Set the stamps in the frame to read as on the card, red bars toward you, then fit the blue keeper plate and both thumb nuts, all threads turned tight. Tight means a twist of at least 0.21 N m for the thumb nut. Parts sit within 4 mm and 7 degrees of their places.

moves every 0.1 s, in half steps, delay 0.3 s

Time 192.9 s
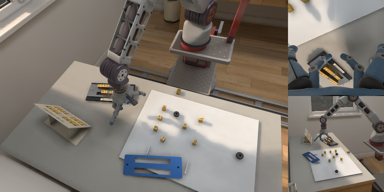C554 R470667353500600501436500423126t518402631i518604628m482520647r482481647e516546410

R543500475500410498500
R541500478500410498500
R539500476498410500500
R537500474500410500500
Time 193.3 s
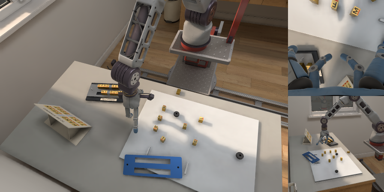C554 R480667348500600501497501400126t518402631i518604628m482520647r482481647e521545408

R534498473500410498500
R534500473500410498500
R532500471500410498500
R532500469500408500500
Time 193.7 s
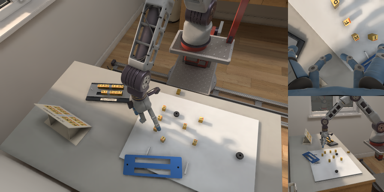C554 R489667342499600500565500424126t518402631i518604628m482520647r482481647e527545405

R529500467500410500500
R529500463500410498500
R527502462500410498500
R528502459500410498500
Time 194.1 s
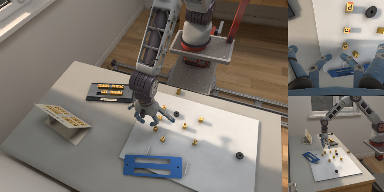C554 R495667337499600500596501472126t518402631i518604628m482520647r482481647e529546402

R530500459500412500500
R528504457500414500500
R525514464500426500500
R518524471500444498500
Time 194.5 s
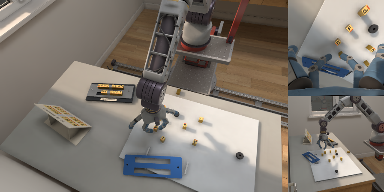C554 R501667329500600500593500536126t518402631i518604628m482520647r482481647e532548398

R512528484500470500500
R503526495500490500500
R500516502
R498506500
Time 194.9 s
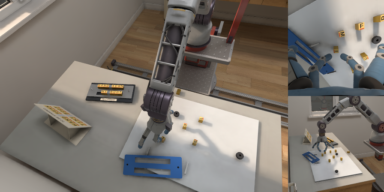C554 R506671322500600500565500576126t518402631i518604628m482520647r482481647e534553392

hold
hold
hold
R498506502
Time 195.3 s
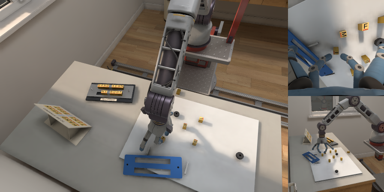C554 R506673322500600500565500576126t518402631i518604628m482520647r482481647e534554391

R496512503500498500500
R496518503
R496518503
R498518502
R500514500
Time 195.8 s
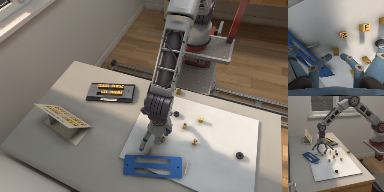C554 R505675322500600500564500577126t518402631i518604628m482520647r482481647e533555391

hold
hold
hold
Rm500491500r500509500
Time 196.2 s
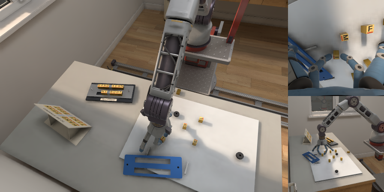C554 R505678322500600500564500577126t518402631i518604628m482520647r482481647e533556390

hold
Rm500491500r500509500
Rm500490499r500510499
Rm500489498r500511498
Rm500488497r500512497
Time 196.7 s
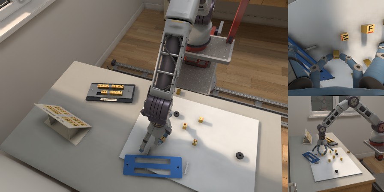C554 R505678322500600500564500577126t518402631i518604628m482516648r482485647e533556390

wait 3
R500490500
R498474502500502500500
R493450509500516500500
R487440518500534500500
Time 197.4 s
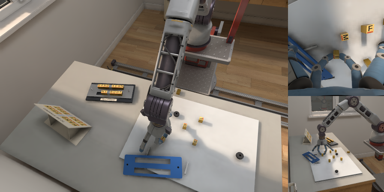C554 R505678322500600500564500577126t518402631i518604628m482515649r482486649e533556390

R478454530500558500500
R473480536500576500500
R470496541500584502500
R470498541500586502500
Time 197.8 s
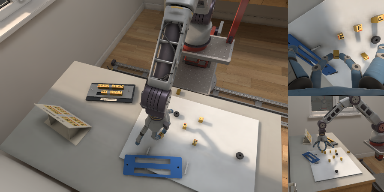C554 R502667326500600500581500559126t518402631i518604628m482515649r482486649e533550396

R469500539500588500500
R469498537500588500500
R471498533502586500500
R471500533502586500500
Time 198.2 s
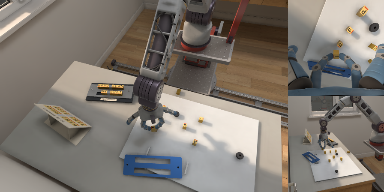C554 R496667334500600500600500501126t518402631i518604628m482515649r482486649e530547401

R468502531500588502500
R468500529500588502500
R465500525500586502500
R463498526500586500500
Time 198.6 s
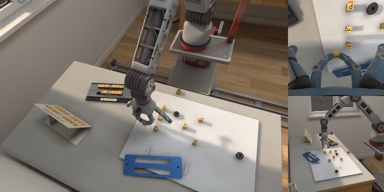C554 R490666340500600500586500448126t518402631i518604628m482515649r482486649e528546403

R463498524500588500500
R461500522500588500500
R459500522500588502500
R455500523500586502500
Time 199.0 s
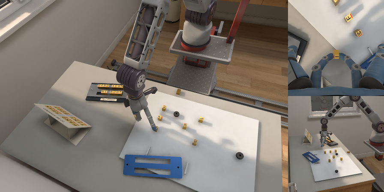C554 R483666346500600500538500408126t518402631i518604628m482515649r482486649e524545406

R453500523500586502500
R451500524500588500500
R451500526500588500500
R450500528500586500500
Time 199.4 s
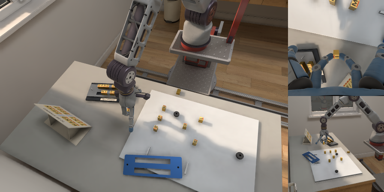C554 R474666350500600500476500403126t518402631i518604628m482515649r482486649e520546409

R448500528500586502500
R446498528500588502500
R444500531500588502500
R443500535500588502500
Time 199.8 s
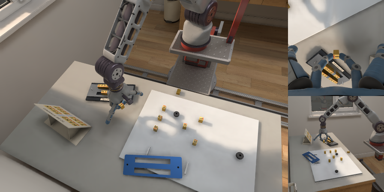C554 R462666356501600500418500442126t518402631i518604628m482515649r482486649e513548412

R445500537500586500500
R445498537500586500500
R443500539500588502500
R443500541500588502500
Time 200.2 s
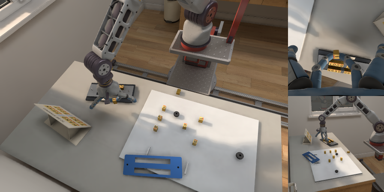C554 R450666363500600499400500502126t518402631i518604628m482515649r482486649e507550415

R446500545500586502500
R448500544500586502500
R448500546500588502500
R451500548500588502500
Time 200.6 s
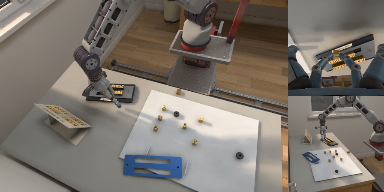C554 R439666370500600499417500555126t518402631i518604628m482515649r482486649e502551418

R453500548500586500500
R457504547500580500500
R466514540500568502500
R476524530502552502500
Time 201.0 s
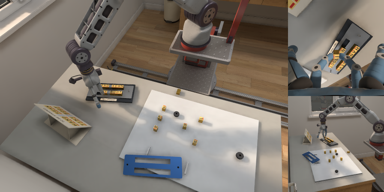C554 R428666380499600499465500594126t518402631i518604628m482515649r482486649e497553423

R486528516502528500500
R495524505500510500500
R500512500
hold
